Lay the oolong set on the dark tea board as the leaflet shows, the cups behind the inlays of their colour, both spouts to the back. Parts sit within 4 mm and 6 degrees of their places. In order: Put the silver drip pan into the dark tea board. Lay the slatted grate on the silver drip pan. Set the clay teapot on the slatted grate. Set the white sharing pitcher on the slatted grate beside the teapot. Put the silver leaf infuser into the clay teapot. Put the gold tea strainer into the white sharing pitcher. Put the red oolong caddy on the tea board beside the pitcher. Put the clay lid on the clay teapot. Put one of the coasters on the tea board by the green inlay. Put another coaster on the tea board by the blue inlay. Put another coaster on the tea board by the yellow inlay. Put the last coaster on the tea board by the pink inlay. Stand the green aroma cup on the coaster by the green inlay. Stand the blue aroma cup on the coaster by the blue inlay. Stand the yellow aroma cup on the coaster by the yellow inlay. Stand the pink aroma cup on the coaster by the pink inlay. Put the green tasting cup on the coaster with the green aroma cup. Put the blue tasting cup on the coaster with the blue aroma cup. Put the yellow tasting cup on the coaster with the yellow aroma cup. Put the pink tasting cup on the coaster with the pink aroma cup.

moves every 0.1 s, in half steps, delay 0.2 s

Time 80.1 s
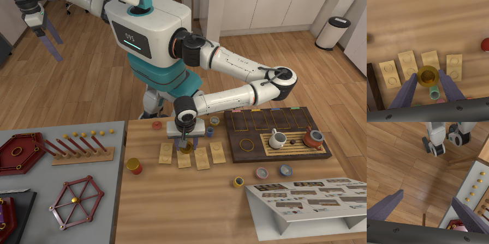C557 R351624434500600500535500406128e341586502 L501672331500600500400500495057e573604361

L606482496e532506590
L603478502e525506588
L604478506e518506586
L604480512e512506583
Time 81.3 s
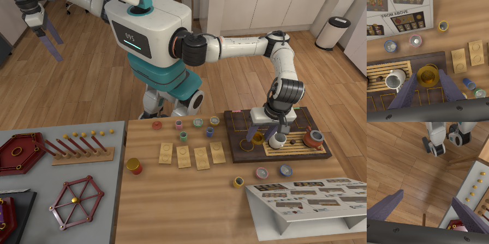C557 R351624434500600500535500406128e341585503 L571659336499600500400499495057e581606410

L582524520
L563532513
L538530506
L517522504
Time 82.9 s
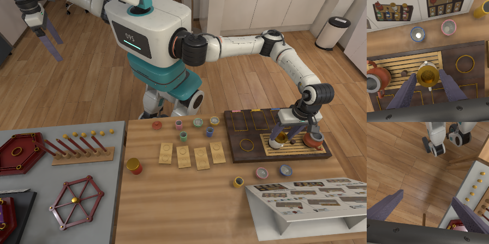C557 R351624434500600500535500406128e341585503 L594671342500600500400500495068e580610415

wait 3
L500484500
L493466498
L466456495
L438456491e502492496
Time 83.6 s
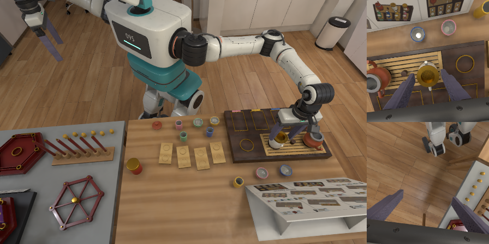C557 R351624434500600500535500406128e341585503 L594669342500600500400500495068e580608415

L417470488e502500487
L403486485
L397498484
L396504486
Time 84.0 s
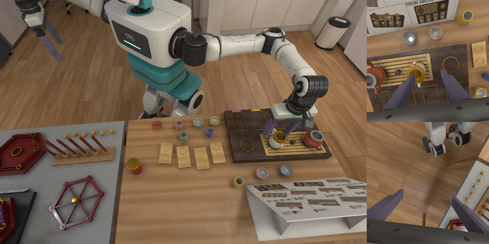C557 R351624434500600500535500406128e341585503 L579661339501600500400501495068e581607413

L395506484e507504459
L395506484e506508447
L396506483
L396504483
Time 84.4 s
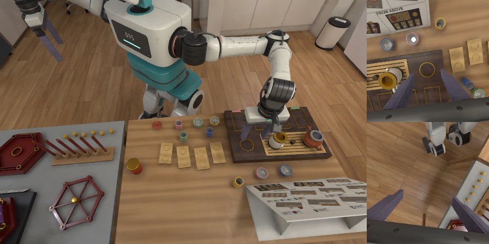C557 R351624434500600500535500406128e341585503 L556662336501600500400501495068e582607403

L396506486
L396506486e489496410
L395506484e484500404
L396506483
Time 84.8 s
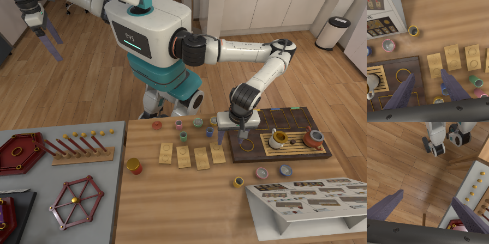C557 R351624434500600500535500406128e341585503 L532663332501600500400501495068e581605385

L396506483
L395506484
L395506484
L397506484
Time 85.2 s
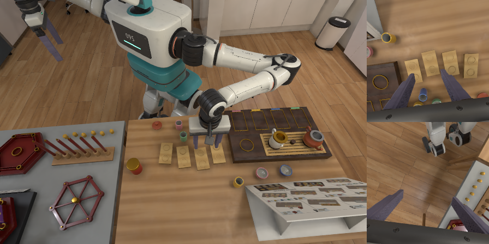C557 R351624434500600500535500406128e341585503 L509664329501600500400501495068e573603361

L397506484
L395506484
L395506484
Re500500500 L396504483e409496434
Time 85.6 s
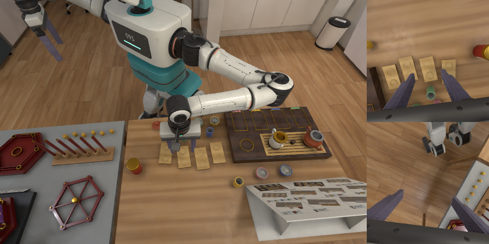C557 R351624434500600500535500406128e341585503 L486666325501600500400501495068e555603339

L396504483e407494444
L396506486e406500452
L397510484e404502462
L400514484e407500471
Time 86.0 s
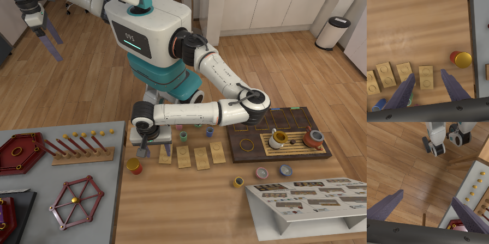C557 R351624434500600500535500406128e341585503 L462667322501600500400501495068e533602326

L419524487
L440532490
L465530494
L486522496
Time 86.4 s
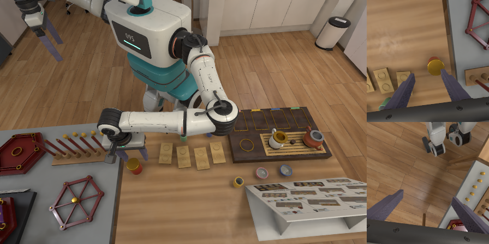C557 R351624434500600500535500406128e341585503 L442671319501600500400501495068e515603321

L496512498
hold
L500500500
hold
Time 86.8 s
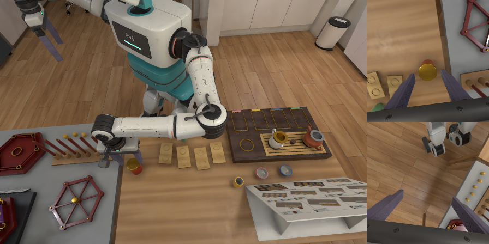C557 R351624434500600500535500406128e341585503 L439675318500600500400500495068e513605321

hold
L500506497
L502514496
L502524496
L500530497
L500534500
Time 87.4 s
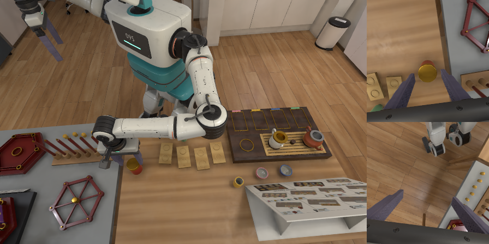C557 R351624434500600500535500406128e341585503 L439677318500600500400500495068e514605321

L500532500500500500460
L500524500499500501460
L500514500499500501460
L500506500
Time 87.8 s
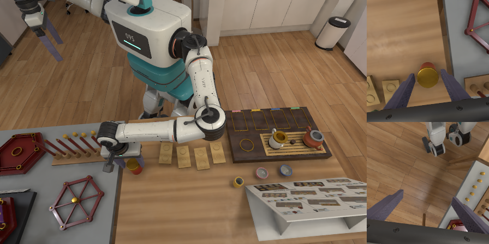C557 R351624434500600500535500406128e341585503 L439684317500600500400500495068e513609321

hold
L500500500500500500460
L500500500500500500490
L500500500500500500490
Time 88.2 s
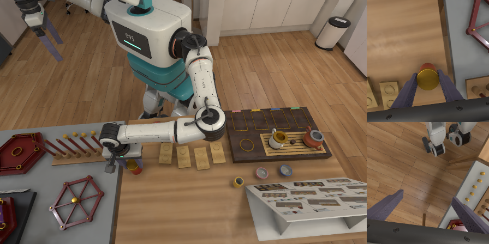C557 R351624434500600500535500406128e341585503 L439686318500600500400500495051e514609321

L500500500500500500490
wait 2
L504484502
L513468502
L541458507500502500500
L571460514501504499500
L593470517
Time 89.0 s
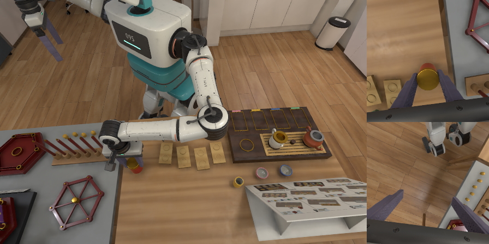C557 R351624434500600500535500406128e341585503 L443680318500600499400500496051e518607322

L602480519501502499500
L605486521501504499500
L605486521501504499500
L607486520501504499500
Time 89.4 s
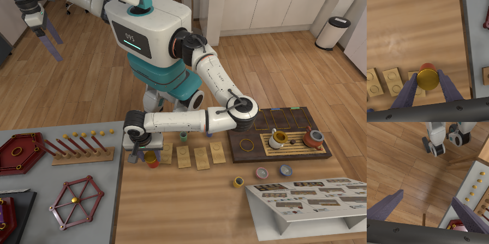C557 R351624434500600500535500406128e341585503 L465675322499600499400499499051e540605329

L607486520
L607488520501502499500
L605488519501504499500
L605486519
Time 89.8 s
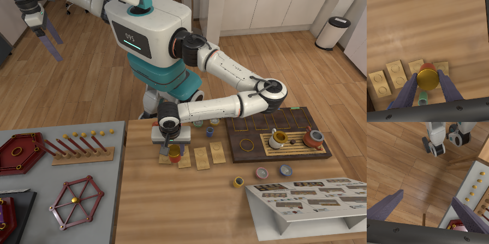C557 R351624434500600500535500406128e341585503 L489672327499600500400499501051e562603346

Re500500500 L604486520500504497500e563504607
L604486520
L605486519500504500500
L607486520
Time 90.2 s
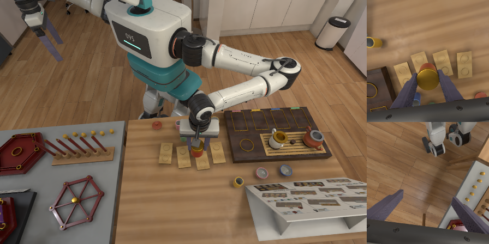C557 R351624434500600500535500406128e341585503 L512668331499600499400499504051e577603370

L605486519501502499500e520506606
L605486519500504497500e510510598
L605490519500504497500e503506591
L605498519e498502582
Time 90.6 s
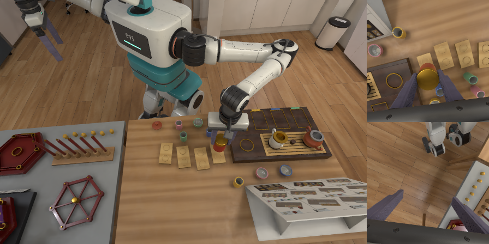C557 R351624434500600500535500406128e341585503 L536665335499600499400499507051e582604395

L601508517501504499500e495504569
L586522515
L564532512499502499500
L538530506
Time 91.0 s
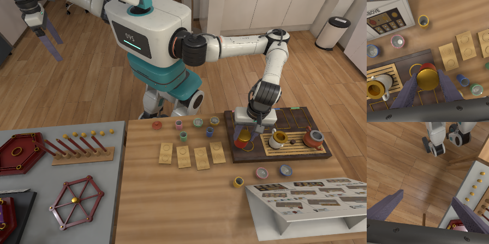C557 R351624434500600500535500406128e341585503 L558667340499600500400499509051e581605411

L515522502
L504512502
hold
hold
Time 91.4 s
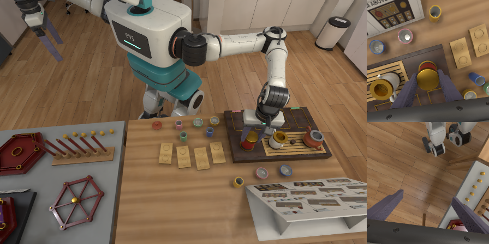C557 R351624434500600500535500406128e341585503 L563672341500600499400500509051e580606414

hold
L499506499
L500514497
L501514499
L500510500500500500512
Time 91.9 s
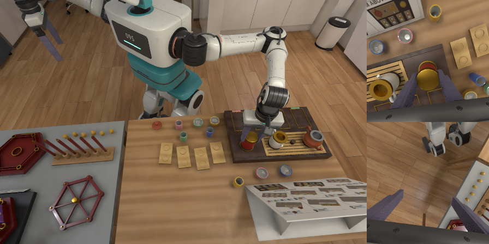C557 R351624434500600500535500406128e341585503 L563674340500600499400500509051e580606414

L500506500
hold
hold
hold
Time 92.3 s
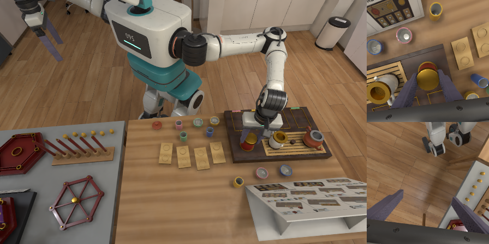C557 R351624434500600500535500406128e341585503 L563676340500600499400500509063e580606414

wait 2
L500488500e500504500
L500472500e500500500
L500458500e500494497
L500452500
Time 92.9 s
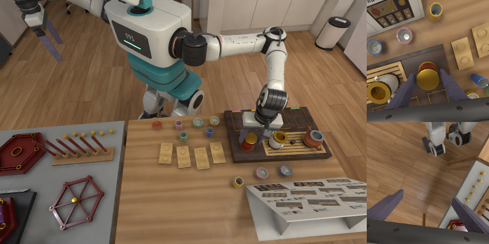C557 R351624434500600500535500406128e341585503 L563674340500600499400500509063e580606414

L499460501
L499476501
L500490500
hold
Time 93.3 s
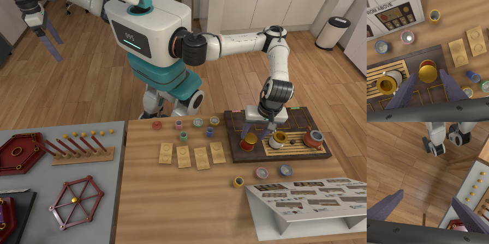C557 R351624434500600500535500406128e341585503 L563664340500600499400500509063e581604414

hold
hold
B492500505
B478500514
B463499523
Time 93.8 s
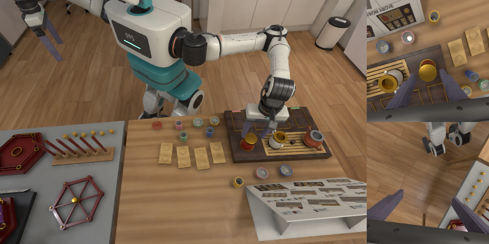C557 R351624434500600500535500406128e341585503 L563664341500600499400500509063e582604415

B452499529
B446498533
R500500500 L501500501 B444498535
B447498533
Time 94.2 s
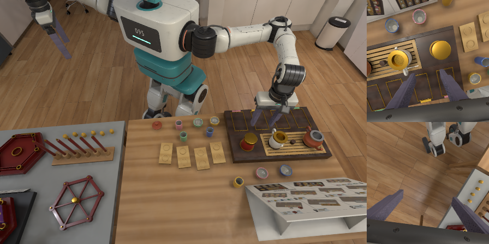C557 R363624439500600500542500409128e349585508 L581664362500600500400500502063e595604441

B456499528
B468500520
B482500512
L497500494
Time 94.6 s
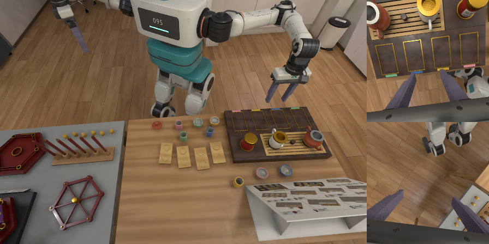C557 R376624447500600500550500413128e355585513 L601664390499600499400499493063e605604465

hold
L499500499
hold
hold
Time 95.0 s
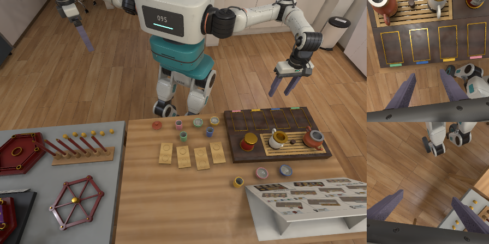C557 R379624448500600500552500414128e356585514 L604664395500600499400500491063e608604470

hold
R500500500
hold
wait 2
L485502495
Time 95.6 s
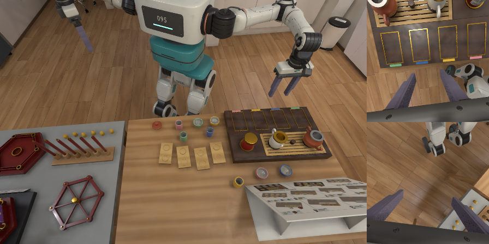C557 R379624448500600500552500414128e356585514 L604664395500600499400500491063e608604471

L465504485500500500464
L439506474
L418508466e517502447
L407510462500502500500e519504435
